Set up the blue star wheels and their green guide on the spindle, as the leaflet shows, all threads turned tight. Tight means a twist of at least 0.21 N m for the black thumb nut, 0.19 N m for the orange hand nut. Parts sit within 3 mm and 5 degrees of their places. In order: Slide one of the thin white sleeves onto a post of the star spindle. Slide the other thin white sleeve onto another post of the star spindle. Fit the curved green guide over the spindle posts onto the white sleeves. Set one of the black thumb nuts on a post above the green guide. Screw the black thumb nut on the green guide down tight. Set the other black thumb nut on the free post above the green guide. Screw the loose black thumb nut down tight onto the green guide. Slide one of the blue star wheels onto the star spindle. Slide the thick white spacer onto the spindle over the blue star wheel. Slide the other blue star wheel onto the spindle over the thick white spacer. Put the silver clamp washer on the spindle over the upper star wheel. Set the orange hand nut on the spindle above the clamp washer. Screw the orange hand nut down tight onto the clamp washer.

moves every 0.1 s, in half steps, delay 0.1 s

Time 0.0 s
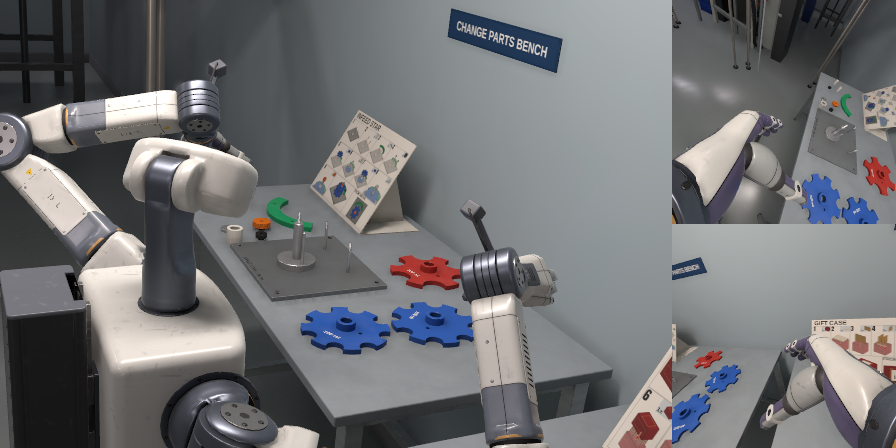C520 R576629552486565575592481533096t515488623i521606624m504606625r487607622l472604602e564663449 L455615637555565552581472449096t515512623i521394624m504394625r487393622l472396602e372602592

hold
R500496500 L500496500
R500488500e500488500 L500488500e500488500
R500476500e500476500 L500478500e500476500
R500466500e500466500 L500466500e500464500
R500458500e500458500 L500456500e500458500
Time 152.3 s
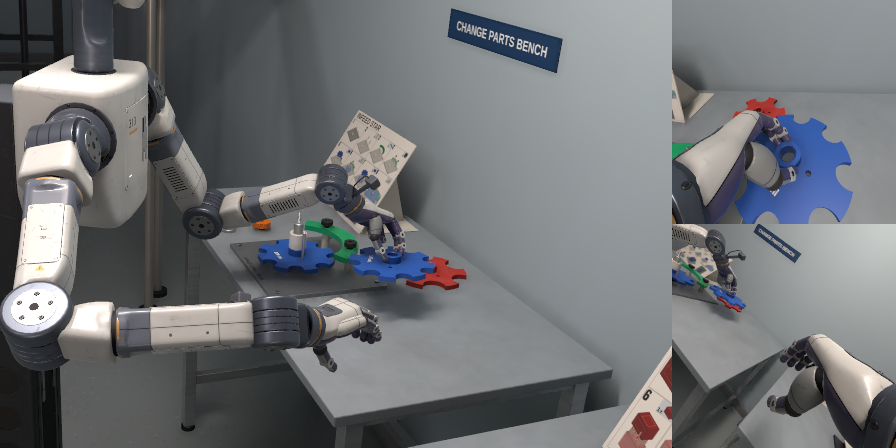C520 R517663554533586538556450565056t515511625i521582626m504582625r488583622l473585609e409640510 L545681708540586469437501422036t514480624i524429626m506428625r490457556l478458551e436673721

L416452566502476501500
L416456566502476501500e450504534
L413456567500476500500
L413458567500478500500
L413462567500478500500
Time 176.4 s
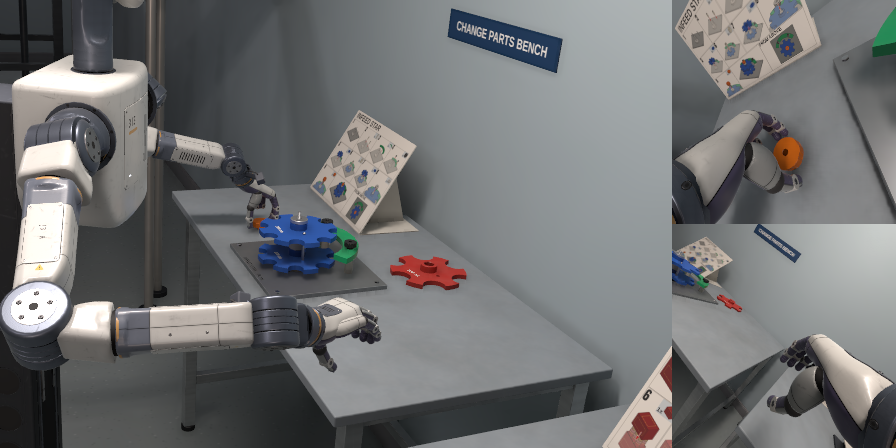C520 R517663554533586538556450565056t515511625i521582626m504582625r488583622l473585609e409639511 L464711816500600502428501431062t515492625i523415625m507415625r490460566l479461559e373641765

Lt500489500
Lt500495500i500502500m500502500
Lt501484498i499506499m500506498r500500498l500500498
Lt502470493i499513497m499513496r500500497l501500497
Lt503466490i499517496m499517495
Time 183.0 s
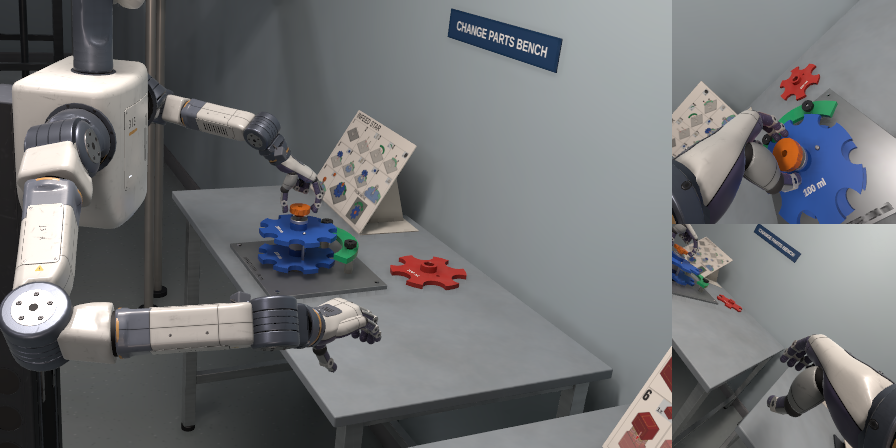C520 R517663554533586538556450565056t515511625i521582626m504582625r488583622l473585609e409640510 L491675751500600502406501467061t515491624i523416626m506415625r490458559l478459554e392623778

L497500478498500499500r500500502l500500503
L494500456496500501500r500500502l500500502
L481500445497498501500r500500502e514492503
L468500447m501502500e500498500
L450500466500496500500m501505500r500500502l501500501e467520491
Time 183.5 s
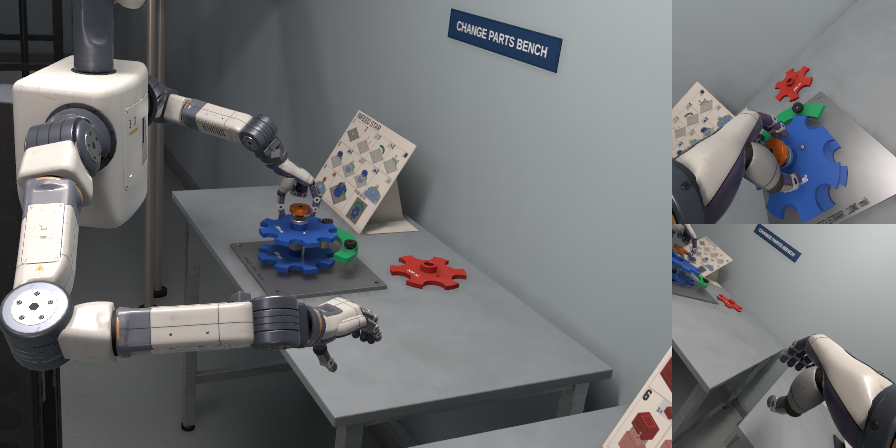C520 R517664554533586538556450565056t515511625i521582626m504582625r488583622l473585609e409639510 L489675742500600500406500466063t515491624i523415626m506410626r490459564l478460558e395622778

L437502491m500507499e433540479
L438500525500496500500m499506499e415540471
L448502554m498506499l500501501e410530467
L471504577499494502500r500501501e430526469
L497508582499494502500m498497501e460532474
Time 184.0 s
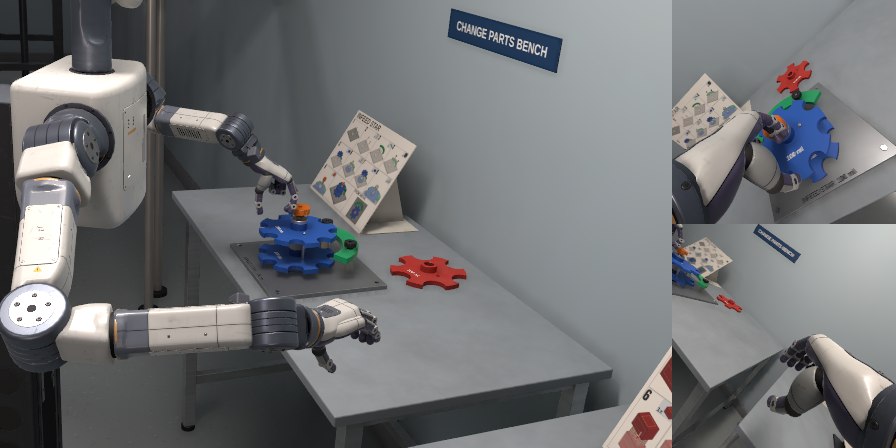C520 R516663554533586538556449565056t515511625i521582626m504582625r488583622l473585609e409639510 L475674744501600500406501465057t515491624i523415626m508422624r490459566l479461560e379629773

L527506569499494502500m498496501e503522492
L549504549i501493500m499497501e536502512
L564502516500496500500i502491500m500497500e562482528
L567500483500496500500i503491500
L559498453i503493500
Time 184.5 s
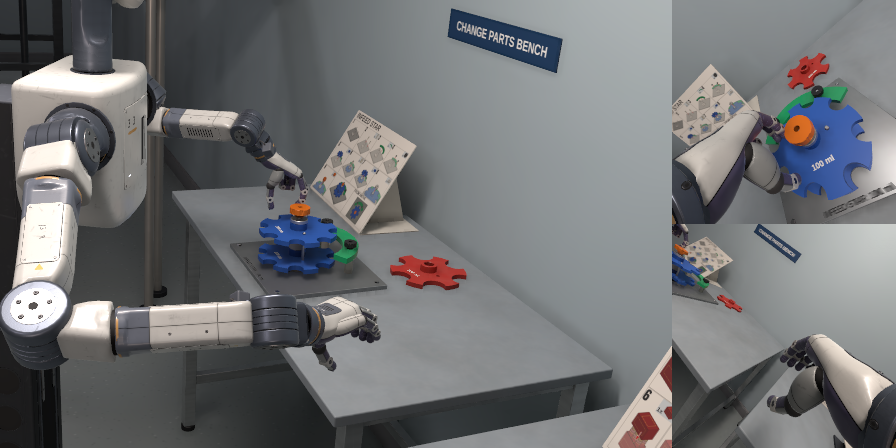C520 R516663555533586538556450566056t515511625i521582626m504582625r488583622l473585609e409640511 L484675756500600500408500460060t515491625i522415625m506416625r490460566l479461560e380632772

L542498434502498501500i503499500
L515498431503496499500i501502500
L489498435i499503500e533484507
L464500452498496499500i499503500m500503500e496504499
L447500471i499502500m500505500e463520491
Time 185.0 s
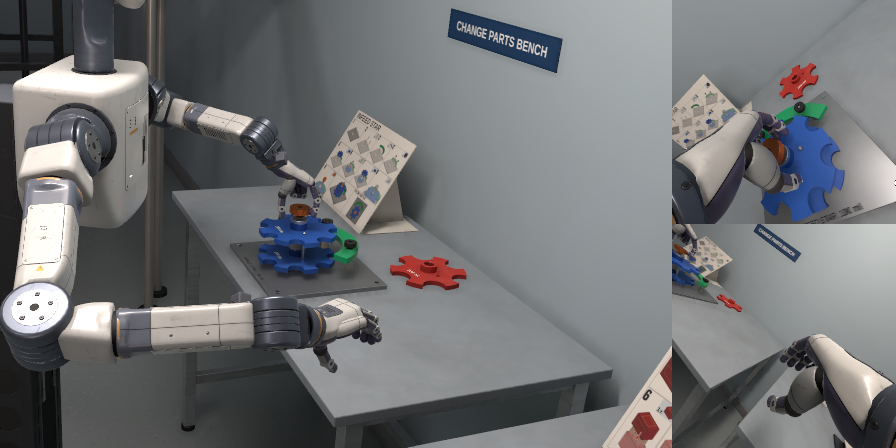C520 R517664554533586538556450565056t515511625i521582626m504582625r488583622l473585609e409639510 L489675740500600501409501458063t515491624i524414625m506412625r490460566l479461560e397625778

L438502502m500506500e431532480
L438502532499496502500m499507500e410534473
L451502561501494503500e413528470
L471506579502494501500e429516473
L503508577500494500500m498496501e468502489
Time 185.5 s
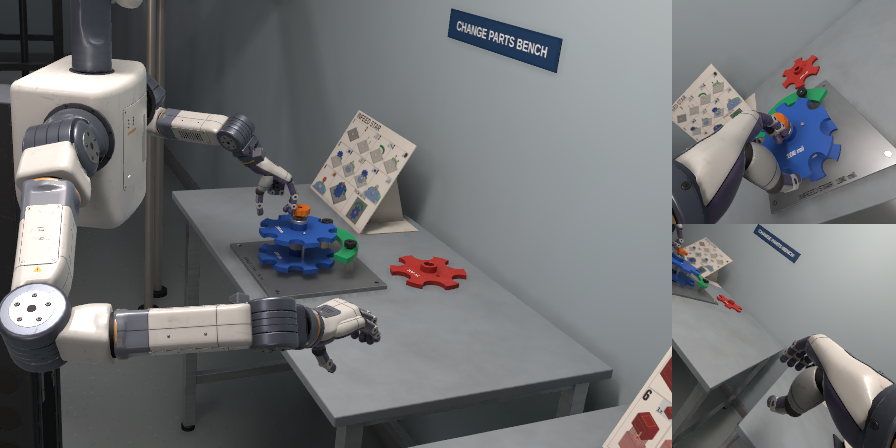C520 R516663554533586538556449565056t515511625i521582626m504582625r488583622l473585609e409639510 L475674744501600500410501456057t515491624i524417625m507421625r490460566l479461560e381632773

L525506568499494502500m499497500
L526504541i500492500m500497500
L516502516i501490500
Li501492500
Li502493500
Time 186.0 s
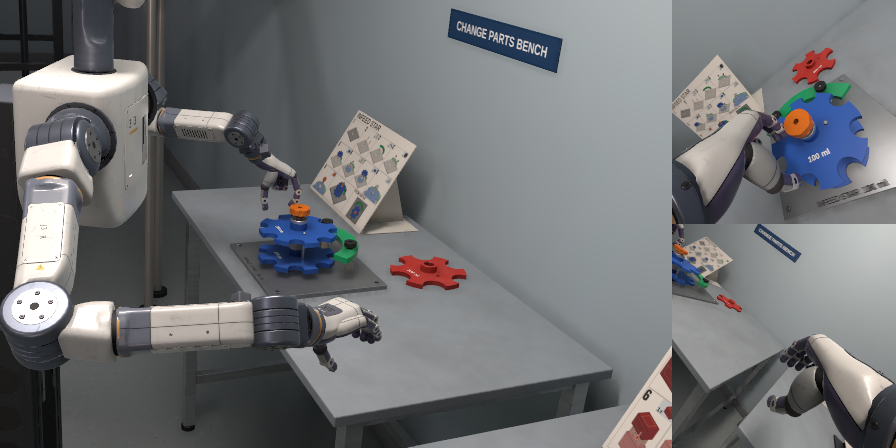C520 R517664555533586538556450565056t515511625i521582626m504582625r488583622l473585609e409640511 L478675755500600500412500453059t515491625i523417625m506416625r490460566l479461560e377632772

hold
L508500501i502497500
L532500500500500500500i502498500
L556500496500498500500i502499500
L565500476500498500500i502500500
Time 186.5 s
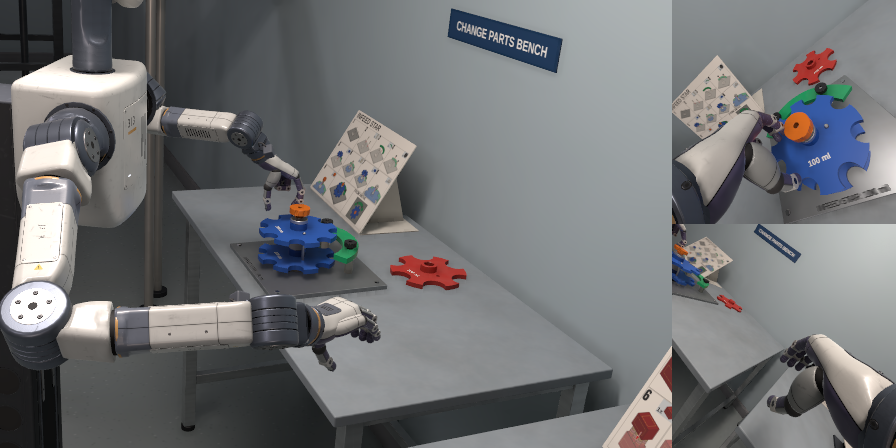C520 R516663554533586538556450566056t515511625i521582626m504582625r488583622l473585609e409639511 L481675755500600500412500452062t515491625i523412625m506416625r490460566l479461560e380631773

L559498453500498500500i502502500e593446532
L536498434i501504500e584440527
L512498430501498498500i500503500e570444518
L481498438501496498500i499502500e536476506
L458500456498496499500
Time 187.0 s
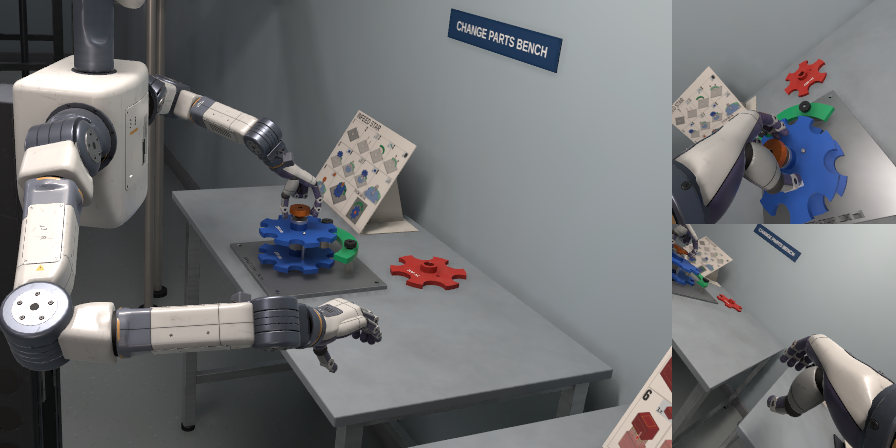C520 R517664554533587538557450565056t515511625i521582626m504582625r488583622l473585609e409639510 L491675742500600501413501450062t515491625i525414625m507413626r490460566l479461560e402618780

L443502480i499501500m499504499e450546485
L436502507499496502500m499506499e417564478
L440502539m498505499e400556472
L452504566502494501500m497502500e400538470
L479508579499494502500m497497501e429520478
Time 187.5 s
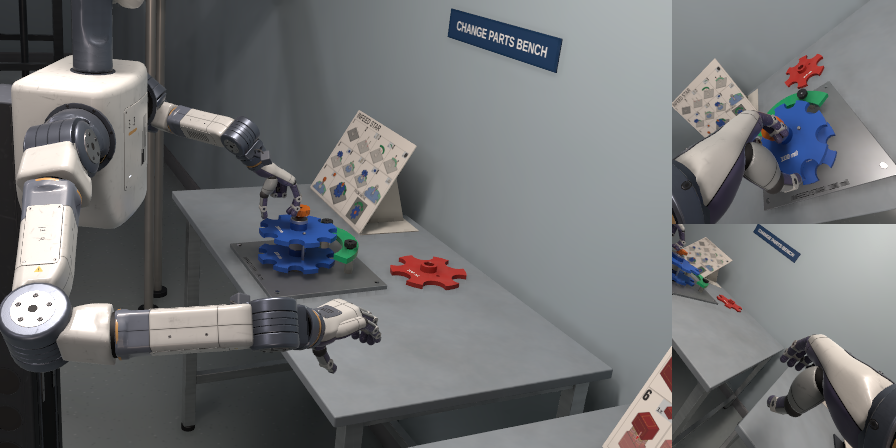C520 R516664554533586538556449565056t515511625i521582626m504582625r488583622l473585609e409640510 L477674741501600500414501448058t515491625i524415625m507421624r490460566l479461560e389628776

L505508578499494502500m498496501e468506489
L536506561i500494500m500497501
L558504535502496501500i501490501
L570502501500496500500i502489500
L570500475i503491500
